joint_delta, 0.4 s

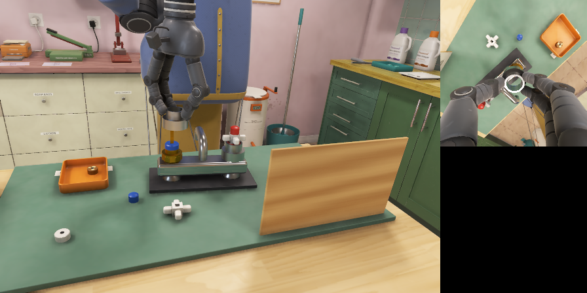R joints 129 33 -121 111 -73 28 -59, 710 -183 200, -2 -2 -100, -75 -66 3, 31, tips 0 -28 176, 15 26 177, -15 25 178. Torso joints 621. Base. Camera 1365 -272 410, -88 26 -41, 25 97 6

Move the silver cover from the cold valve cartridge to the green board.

R460440493417516500483485t500511497i500492498m500490497 T501 B500500500
